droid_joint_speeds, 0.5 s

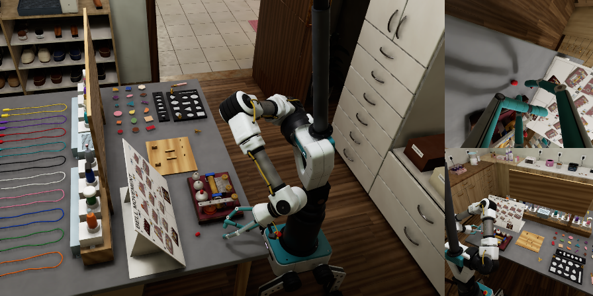R joints 137 -22 -105 102 -94 91 -42, 448 174 36, 67 -21 -71, 68 -21 71, 53, tips 0 54 155, 19 11 200, -19 12 199. Torso joints 176. Base. Camera 758 982 1228, -23 -71 -67, -96 26 6

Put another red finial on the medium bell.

[-0.28, -0.04, 0.01, -0.10, -0.15, 0.21, 0.11, 0.70, 0.000, 0.000, 0.000, 0.000, 0.000, 0.000, 0.000, 0.000, 0.000, 0.000, 0.000, 0.000, 0.000]
